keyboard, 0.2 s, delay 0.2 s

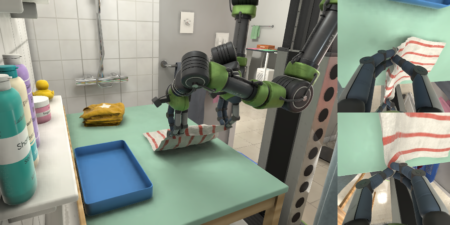R 212 315 780, -4 100 9, -43 -10 90, 0, tips 0 -10 144, 12 1 145, -12 3 145. L 26 315 697, -6 99 12, -43 -14 89, 0, tips 0 5 145, 12 -6 147, -12 -6 146. Base. Camera 1238, 1 34 94, 100 -3 0

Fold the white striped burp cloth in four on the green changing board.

R> a7 r7 w14 k2 e1 l1 L> a7 r7 w16 k2 l1
